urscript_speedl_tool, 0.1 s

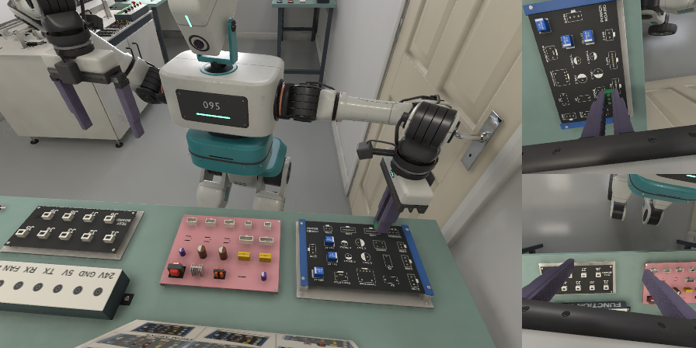R -345 342 524, 0 100 0, 97 0 -25, 128. L 262 499 364, 0 100 0, 8 0 100, 11. Base. Camera 583, -1 69 73, 100 1 0

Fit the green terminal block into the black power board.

speedl(in_tool([0.000, 0.000, 0.000, 0.00, 0.00, 0.00]), a=5) # right
rq_move(0) # right
speedl(in_tool([-0.022, 0.005, 0.005, 0.00, 0.00, 0.00]), a=5) # left
rq_move(242) # left
set_base([0.000, 0.000, 0.00])
